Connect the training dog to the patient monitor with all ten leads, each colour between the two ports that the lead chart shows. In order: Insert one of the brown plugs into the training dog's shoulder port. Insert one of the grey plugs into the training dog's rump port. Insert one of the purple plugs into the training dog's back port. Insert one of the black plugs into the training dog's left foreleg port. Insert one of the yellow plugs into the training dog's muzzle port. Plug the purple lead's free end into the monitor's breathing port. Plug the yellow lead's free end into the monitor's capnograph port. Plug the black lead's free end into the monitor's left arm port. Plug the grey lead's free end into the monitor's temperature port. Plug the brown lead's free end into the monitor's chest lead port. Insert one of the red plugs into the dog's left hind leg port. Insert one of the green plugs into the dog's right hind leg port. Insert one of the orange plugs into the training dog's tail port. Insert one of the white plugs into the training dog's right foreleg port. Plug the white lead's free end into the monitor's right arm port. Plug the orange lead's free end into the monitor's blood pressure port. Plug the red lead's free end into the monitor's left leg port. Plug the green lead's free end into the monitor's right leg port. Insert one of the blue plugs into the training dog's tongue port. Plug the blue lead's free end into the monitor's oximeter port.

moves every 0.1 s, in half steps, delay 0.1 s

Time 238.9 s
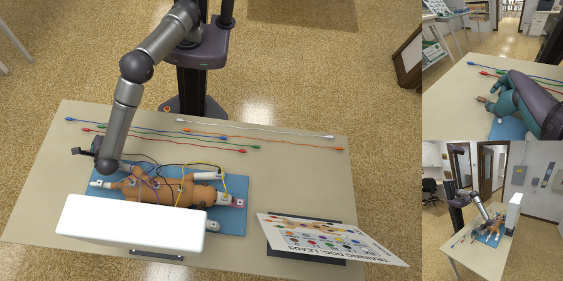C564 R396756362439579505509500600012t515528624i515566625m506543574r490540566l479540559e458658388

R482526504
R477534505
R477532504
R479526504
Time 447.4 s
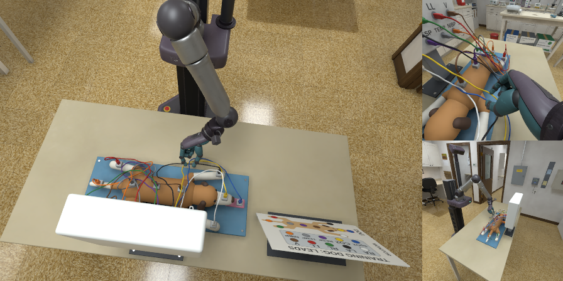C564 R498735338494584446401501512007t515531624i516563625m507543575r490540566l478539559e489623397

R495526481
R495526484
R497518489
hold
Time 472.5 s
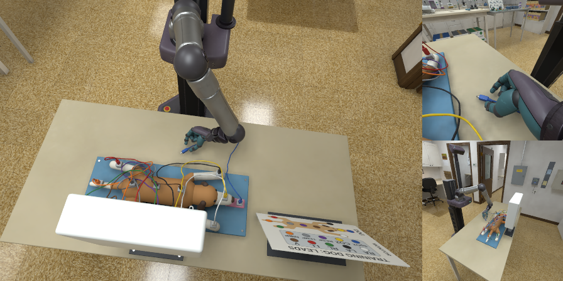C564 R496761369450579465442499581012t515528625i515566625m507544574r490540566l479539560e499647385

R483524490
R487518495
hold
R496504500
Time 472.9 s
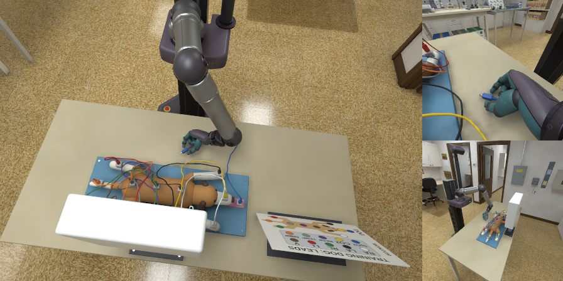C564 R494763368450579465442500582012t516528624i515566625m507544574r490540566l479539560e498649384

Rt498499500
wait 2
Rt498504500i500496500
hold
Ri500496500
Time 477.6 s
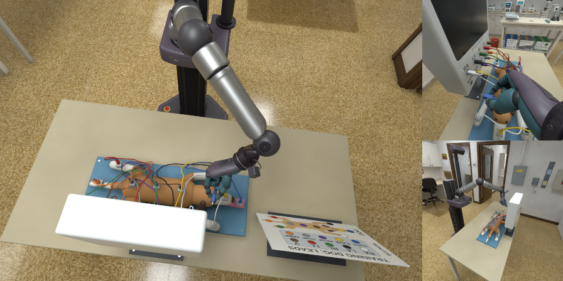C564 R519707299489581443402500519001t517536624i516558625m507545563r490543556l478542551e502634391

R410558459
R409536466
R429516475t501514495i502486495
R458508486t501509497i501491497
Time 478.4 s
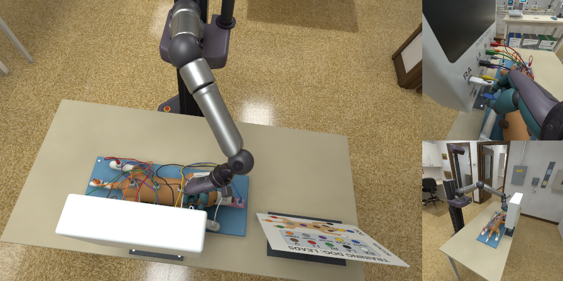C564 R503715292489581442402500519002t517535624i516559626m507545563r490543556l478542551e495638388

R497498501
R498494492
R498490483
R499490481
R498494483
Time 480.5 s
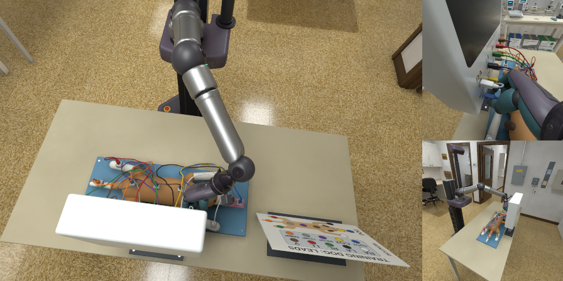C564 R503714286488581443402500520000t513539623i515560626m507545563r489543556l478542551e498644385

R505502482
R502502488i508462479
R498500492
R495500493
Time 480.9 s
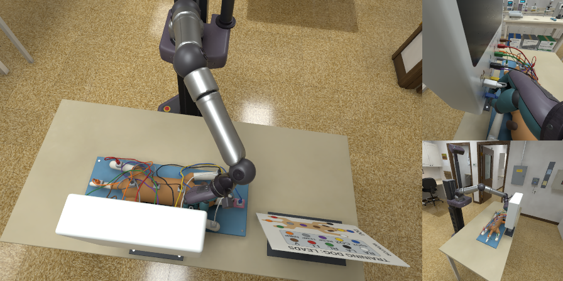C564 R503714285488581443402500520000t512540623i515561626m507545563r489543556l478542551e499646385

R495500493
hold
hold
R497500498
R496500503
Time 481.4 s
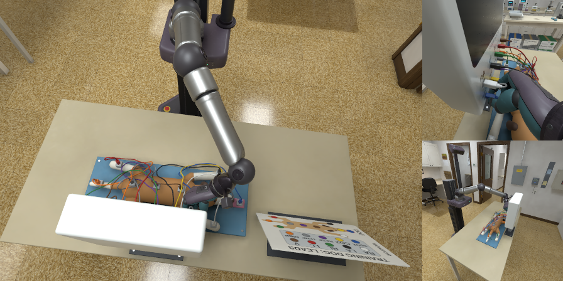C564 R503714285489581443402500519000t511540623i515561626m507545563r489543556l478542551e498646385

R494498506
R494498510
hold
hold
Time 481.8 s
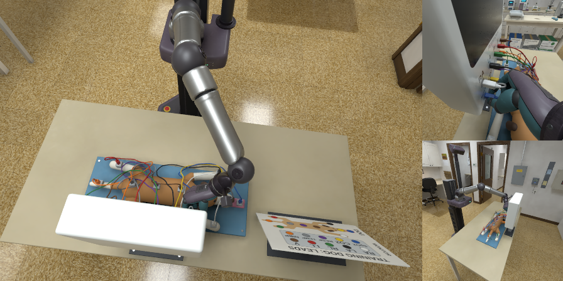C564 R502714285489581442402500519000t513539624i516560626m507545563r489543556l478542551e497644386

Rt506530485i507465482
Rt506534483i507463480
hold
hold
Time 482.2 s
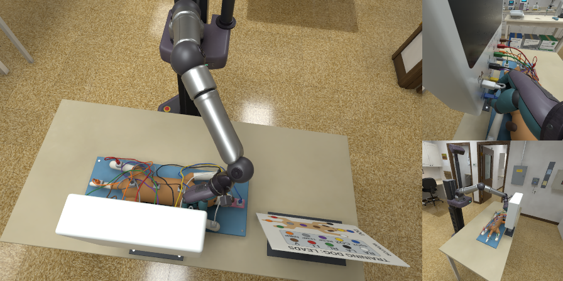C564 R502714285489581442402500519000t513538624i516559626m507545563r489543556l478542551e497643386

Rt506531485i506467482m500500501
Rt504516494i503482492m500498503r500498504l501498502
Rt503497499i500500498m499498509r501496506l500499504
Rt502490500i498507499m499499506r500499505l501498505
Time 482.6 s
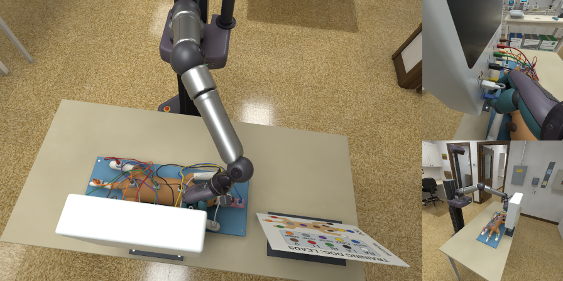C564 R502714286489581442402500519000t514536624i517559626m507543566r490541559l478540553e497643386

Rt501490500i498508500m500500506r500500503
Rt501491501i498508501m500500505r500500502l500500502
Rt500497500i499503500m500499503r500500502l500500502
Ri500499500m500500502r500500502
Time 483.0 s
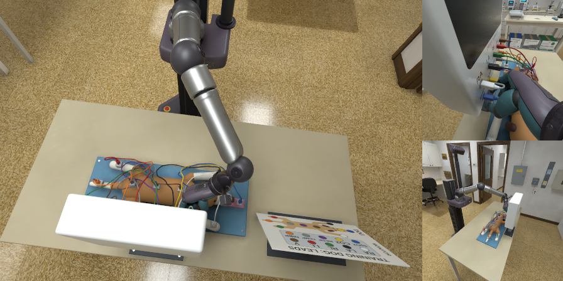C564 R502714286489581442402500519013t515526624i515567625m506543574r490540564l478539557e497643386

R500496509t500502500r500500502l500500502
R503490520i500499500r500500502
R506482531l501500502
R511478538
R516470545
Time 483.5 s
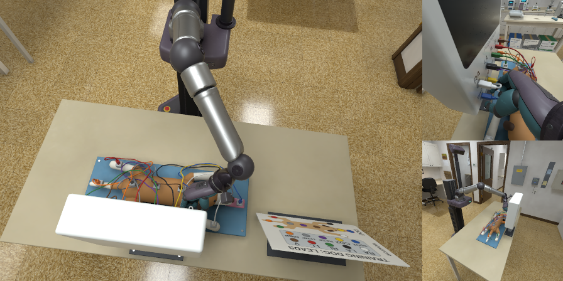C564 R503713289489581442402500519011t515528624i515566625m506543574r490540566l479539559e496639387

R526460553
R531448563
R539440574
R542434585
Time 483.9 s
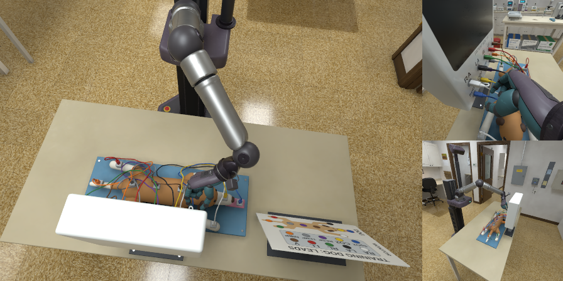C564 R508705299489581442402500519011t515528624i515566625m506543574r490540566l479539560e495629392

R543430595
R546430603
R545430609
R541442616
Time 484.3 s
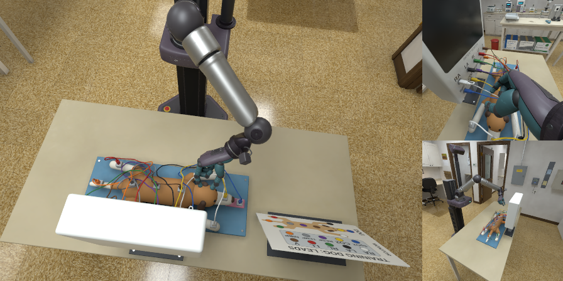C564 R515695313489581442402500518011t515528624i515566625m506543574r490540566l479539560e495617401

R536458625
R530474631
R527482634
R522486624
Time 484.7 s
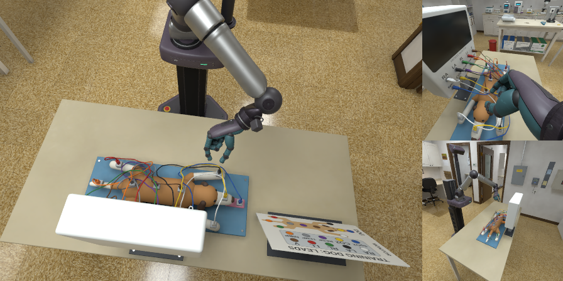C564 R521688333489581442402500518011t515528624i515566625m506543574r490540566l479539560e495607412

R521490607
R514494578
R509496546
hold
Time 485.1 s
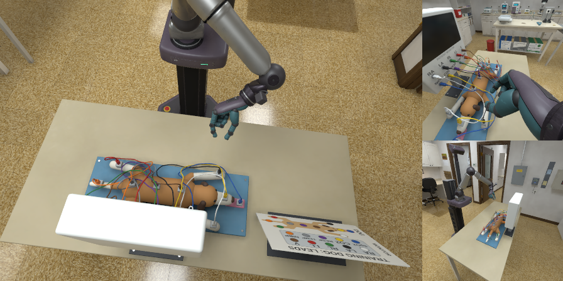C564 R525687349489581442402500518011t515528624i515566625m506543574r490540566l479539560e495602418

hold
R498498503
hold
hold
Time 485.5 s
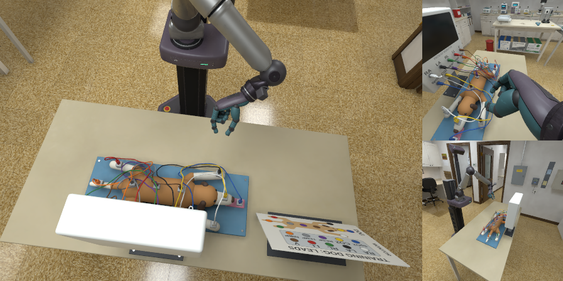C564 R525687351489581442402500519011t515528624i515566625m506543574r490540566l479539560e495602419

hold
hold
hold
hold
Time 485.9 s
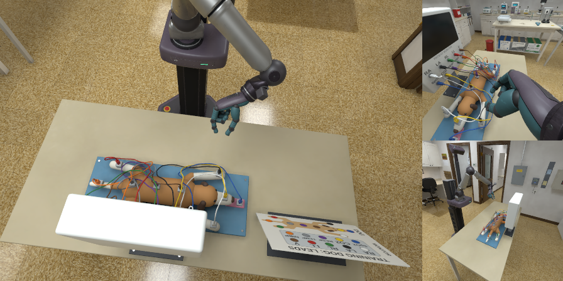C564 R525687351489581442402500519011t515528624i515566625m506543574r490540566l479539560e495602419

hold
hold
hold
hold
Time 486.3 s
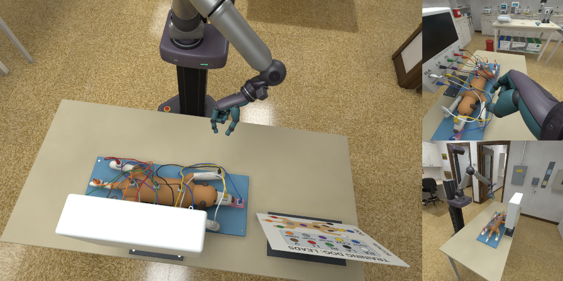C564 R525687351489581442402500519011t515528624i515566625m506543574r490540566l479539560e495602419

done
